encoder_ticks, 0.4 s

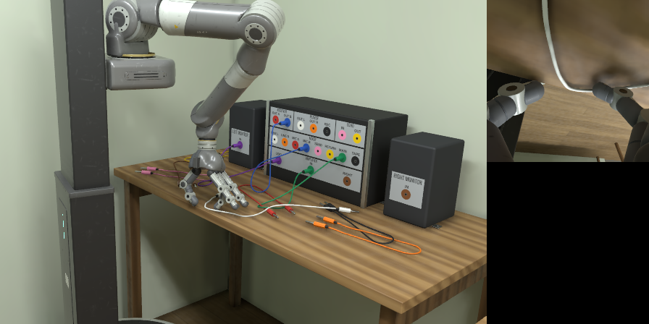R joints 53 85 28 136 66 -66 -9, 258 -76 15, -9 -17 -98, 54 -84 9, 60, tips 0 -41 162, 30 125 157, 0 42 171, -30 125 157. Torso joints 988. Camera -419 -1528 599, 47 84 -27, 88 -48 3
2651,3013,2368,3596,2795,1298,1947,60,0,-41,162,30,125,157,0,42,171,-30,125,157,988

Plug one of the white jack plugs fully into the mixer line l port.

2676,2969,2387,3636,2804,1315,1927,63,0,-44,167,30,124,157,0,42,171,-30,125,157,989
